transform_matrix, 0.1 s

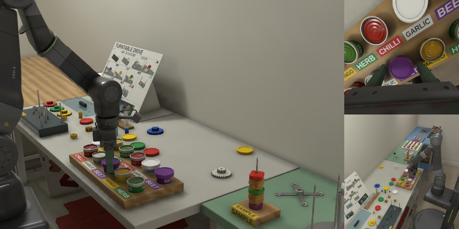R 385 -19 53, -1 0 -100, -36 -93 0, 74. Base. Camera -24 -1276 629, 42 85 -31, 89 -45 -2
matrix: 0.933 -0.359 -0.006 0.385 -0.359 -0.933 -0.001 -0.019 -0.005 0.003 -1.000 0.053; gripper: 0.074
base: 0.000 0.000 0.000

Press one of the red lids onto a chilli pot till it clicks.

matrix: 0.933 -0.359 -0.004 0.389 -0.359 -0.933 -0.001 -0.016 -0.004 0.002 -1.000 0.075
